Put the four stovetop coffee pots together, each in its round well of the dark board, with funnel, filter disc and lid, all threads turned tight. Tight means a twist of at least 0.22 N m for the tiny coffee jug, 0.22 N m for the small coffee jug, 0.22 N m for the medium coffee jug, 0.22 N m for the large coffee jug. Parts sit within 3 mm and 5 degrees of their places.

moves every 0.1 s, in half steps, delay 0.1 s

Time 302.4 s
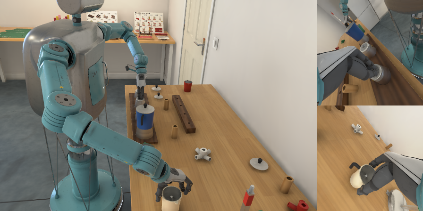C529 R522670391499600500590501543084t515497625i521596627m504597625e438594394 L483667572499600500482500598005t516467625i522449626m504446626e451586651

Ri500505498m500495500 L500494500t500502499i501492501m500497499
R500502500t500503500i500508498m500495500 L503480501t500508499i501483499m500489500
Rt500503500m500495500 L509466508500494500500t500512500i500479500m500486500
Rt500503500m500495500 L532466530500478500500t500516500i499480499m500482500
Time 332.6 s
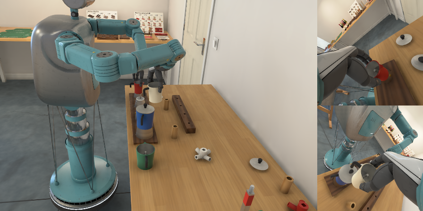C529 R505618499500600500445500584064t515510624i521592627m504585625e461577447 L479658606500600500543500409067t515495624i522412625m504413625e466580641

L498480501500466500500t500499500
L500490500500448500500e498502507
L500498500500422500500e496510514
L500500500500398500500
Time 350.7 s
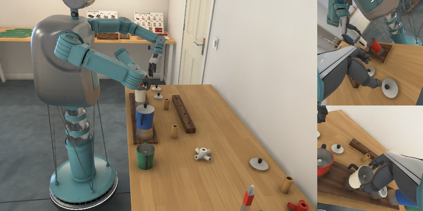C529 R484651573501600500600499491071t514506624i521595627m503589626e478610506 L501653639500600500530500595070t516496624i521410625m504411625e448583674

R502492499501448502500t501494500m501503500
R500496500501424502500t501500500
R500498500500404500500i500502499e501462410
R499500498500394500500i500501499
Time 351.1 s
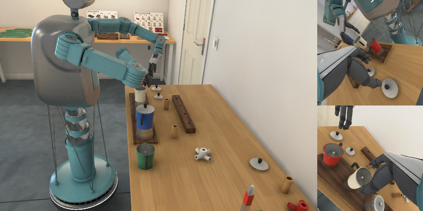C529 R484649573500600499589500546082t515499624i521597627m504594626e481601491 L501653639500600500530500595070t516496624i521410625m504411625e448583674

R499500498500392500500t500501500i501501499
R499502498501398502500i501500498e494454443
R500500500501406502500i501503498
R502500499501414502500i500498498
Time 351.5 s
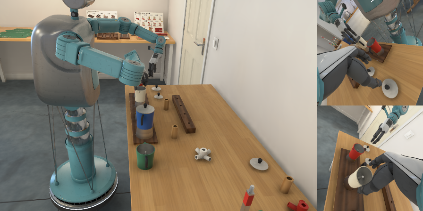C529 R484649573500600499540501591080t515500624i521595627m504594626e480594479 L501654639500600500530500595070t516496624i521410625m504411625e448583674

R502500499503420501500
R503500501502422499500
R503500501500420500500
R500500500500416500500e511512543
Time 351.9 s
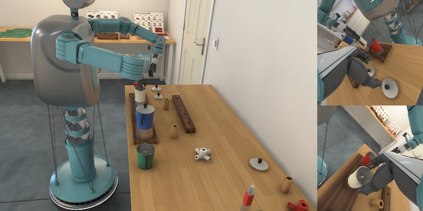C529 R484649573501600499482501598079t515500624i521594625m504594626e481588479 L501653639500600500530500595070t516496624i521410625m504411625e448583674

R498500501501410502500
R498500501500400500500
R498500501500392500500e511510593
R500500500500392500500
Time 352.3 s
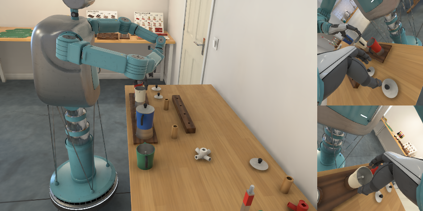C529 R484649573500600500422500563079t515500624i521594625m504594626e483592491 L501653639500600500530500595070t516496624i521410625m504411625e448583674

R500500500500392500500
R500502500499390498500e495488604
R501500502499408498500
R502498499497450499500
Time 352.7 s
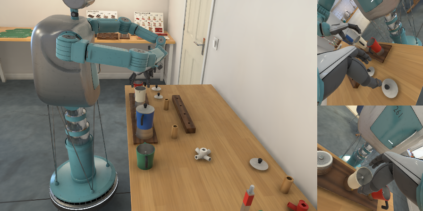C529 R484649573499600501402499482079t515500624i521594625m504594626e483590517 L501654639500600500530500595070t516496624i521410625m504411625e448583674

R501500497
R501502497499498498500
hold
hold
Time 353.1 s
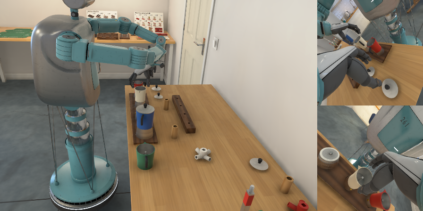C529 R484649573499600501403500475079t515500624i521594625m504594626e483590519 L501653639500600500530500595070t516496624i521410625m504411625e448583674

R498514501t500505500i500495500m500496500
R498530501t500506500i500494500
R498536501t500506500i500494500m500495500
R500532500t500506500i500494500m500495500
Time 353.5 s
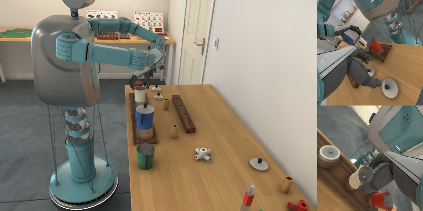C529 R484654573500600500403500475069t515505624i521588625m504590626e482593519 L501654639500600500530500595070t516496624i521410625m504411625e448583674

R500520500t500505500i500494500m500495499
Rt500501500i500495500m500495499
Ri500501500m500495500
Ri500501500m500495500
Rt500502500i500499500m500500501
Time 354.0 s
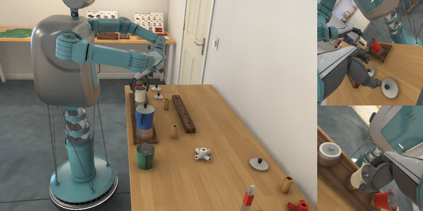C529 R484656573500600500403500475063t515506624i521585625m504584625e482594519 L501654639500600500530500595070t516496624i521410625m504411625e448583674

R500500500500502500500t500512500i500492500m500498500
R500506500500510500500t501522498i500486499m500494499
R500512500500520500500t501529496i499482498m500491498
R500510500500536500500m500491498e505504471
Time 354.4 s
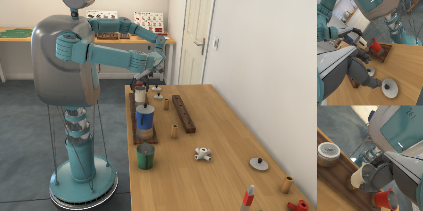C529 R484657573500600500402500482059t515509624i522583625m504583625e482595518 L501653639500600500530500595070t516496624i521410625m504411625e448583674

R500510500500554500500t502528496i499481498m500490498e506504454
R500510500500576500500e505512429
R500510500500596500500t503528496e501512405
R499510498500608500500e498508396
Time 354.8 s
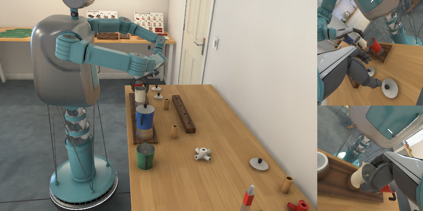C529 R484657573501600500403501526059t515509624i522583625m504583625e483595509 L501653639500600500530500595070t516496624i521410625m504411625e448583674

R499510498500608500500e493500397
R499510498501604502500e489494411
R501510497501598502500e488484428
R501510497500590500500
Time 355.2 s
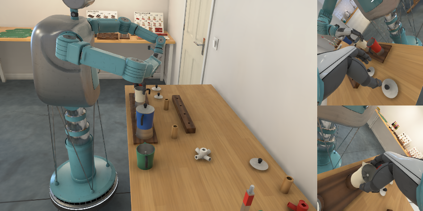C529 R484657573501600500450501586059t515509624i522583625m504583625e482595488 L501653639500600500530500595070t516496624i521410625m504411625e448583674

R499510498500580500500
R497510497501576502500e491506471
R497510497501576502500e487532479
R497510499500578500500
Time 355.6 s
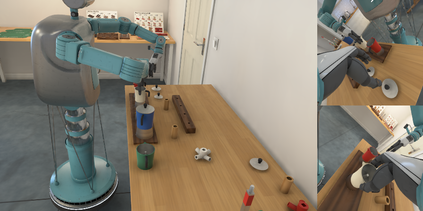C529 R484657573500600500507500600059t515509624i521583625m504583625e481591480 L501654639500600500530500595070t516496624i521410625m504411625e448583674

R497510499500584500500
R497510499500594500500
R499510498500604500500e493564551
R499510498500610500500e496560573
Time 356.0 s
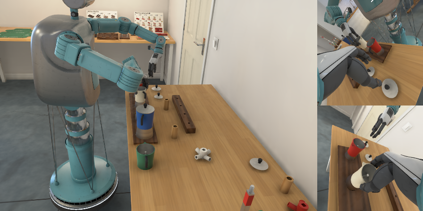C529 R484657573500600500573500568059t514509624i521583625m504583625e478605484 L501654639500600500530500595070t516496624i521410625m504411625e448583674

R500510500500610500500e493558590
R500510500500610500500e485556599
R497510499498600501500e479550593
R497508499497560499500e485530557
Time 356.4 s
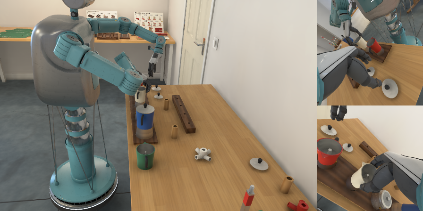C529 R484657573500600501600500505059t514509624i521583625m504583625e477613498 L501653639500600500530500595070t516496624i521410625m504411625e448583674

hold
R497508499500504500500
hold
R497508499498500501500
